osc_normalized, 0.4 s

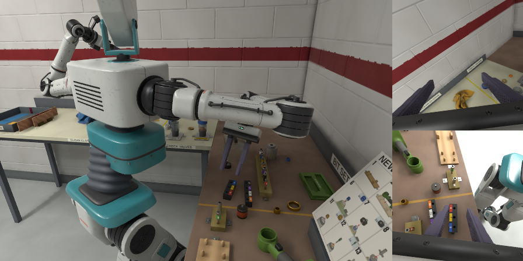R 252 -306 104, -52 -3 -85, -22 97 10, 48. L 358 481 467, 88 15 -45, 4 -97 -24, 128. Base. Camera -379 -713 564, 69 62 -38, 66 -75 -2

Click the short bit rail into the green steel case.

[0.017, -0.019, -0.254, -0.077, -0.230, 0.165, 0.25, 0.000, 0.000, 0.000, 0.000, 0.000, 0.000, -1.00, 0.000, 0.000, 0.000]
